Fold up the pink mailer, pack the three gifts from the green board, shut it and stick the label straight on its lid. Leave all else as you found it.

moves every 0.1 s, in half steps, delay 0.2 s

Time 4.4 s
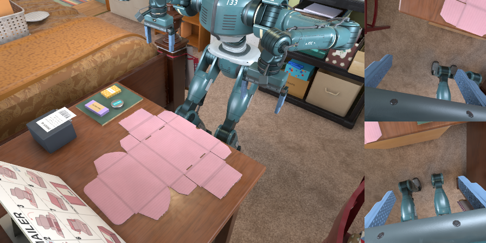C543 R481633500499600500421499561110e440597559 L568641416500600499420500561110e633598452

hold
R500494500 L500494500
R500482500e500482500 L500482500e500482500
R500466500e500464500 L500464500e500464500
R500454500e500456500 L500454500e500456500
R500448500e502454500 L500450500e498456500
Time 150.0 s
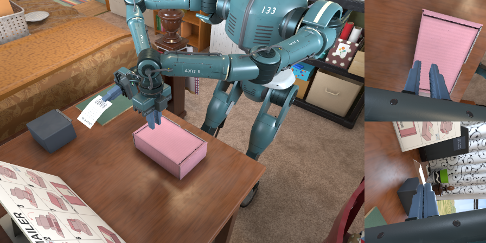C543 R439648428436518425489402487000e456600531 L483647397500600500566500575016e557598405

R627500487e516530419
R626500483e525536410
R616504470e537542400
R606508453e547544399
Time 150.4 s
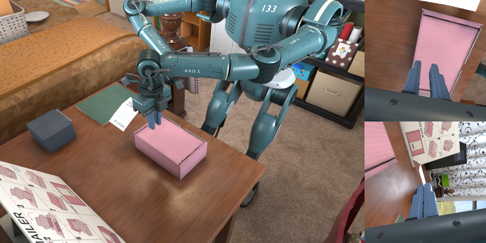C543 R468648425436518425488402487000e457605516 L483647397500600500566500575016e558597405

R587510440e553538408
R569512439e552528422
R537508461
hold
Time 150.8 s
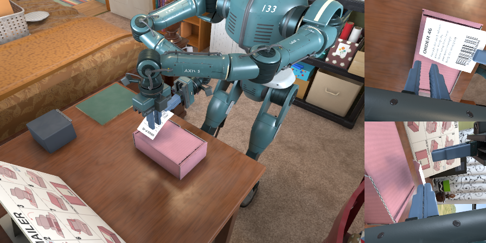C543 R491650416436518426488402487000e467614494 L483647397500600500566500575016e558597405

R500500500500500500500
hold
R500500500
hold
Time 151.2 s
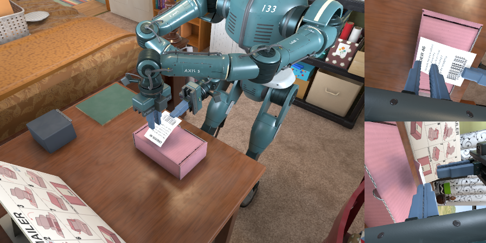C543 R496651411435518426489402487000e471616488 L483647397500600500566500575016e558597405

hold
R498500500
hold
hold
hold
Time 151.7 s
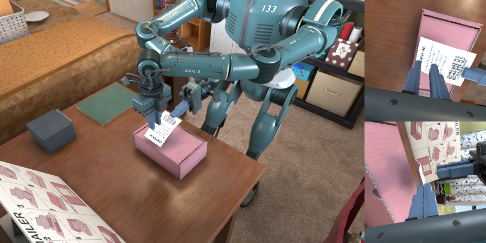C543 R496651411436518426489402487000e471616488 L483647397500600500566500575016e558597405

R504516504 L502516500
R510532507 L502532502
R510534507 L504544500
R508528505 L504548500
R506528504 L502548500
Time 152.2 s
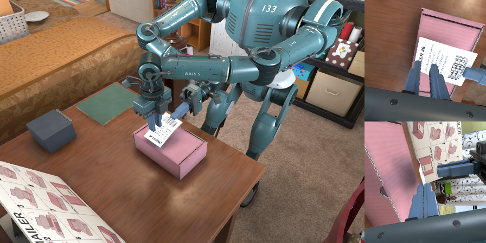C543 R496654411435518426488402487000e472618488 L483650397500600500566500575016e558599405

R504524504 L502544502
R504518504 L500540500
R504514504 L500536500
L500528500
